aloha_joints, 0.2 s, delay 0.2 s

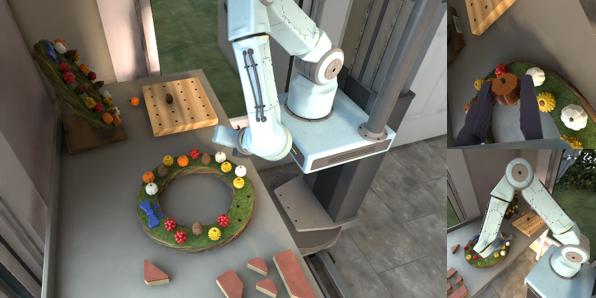R joints -13 44 40 124 -94 101 0, 402 141 117, 19 -76 -62, -87 16 -46, 29. Torso joints 513. Base. Camera 644 758 724, -25 -68 -69, -94 34 0
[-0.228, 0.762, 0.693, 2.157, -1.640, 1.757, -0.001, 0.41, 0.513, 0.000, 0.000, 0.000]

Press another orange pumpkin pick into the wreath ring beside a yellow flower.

[-0.596, 0.844, 0.485, 2.068, -1.788, 2.003, -0.438, 0.00, 0.513, 0.000, 0.000, 0.000]
